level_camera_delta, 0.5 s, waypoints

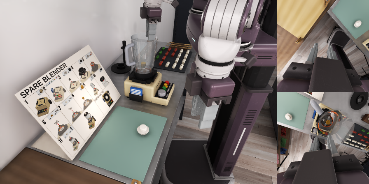R 49 305 832, -4 100 6, -21 -7 98, 28. L 144 322 347, 0 100 1, -18 -1 98, 32. Base. Camera 632, 0 58 81, 100 1 0

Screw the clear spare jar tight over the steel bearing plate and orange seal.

R508540490503455499500 L499500500 B500500500
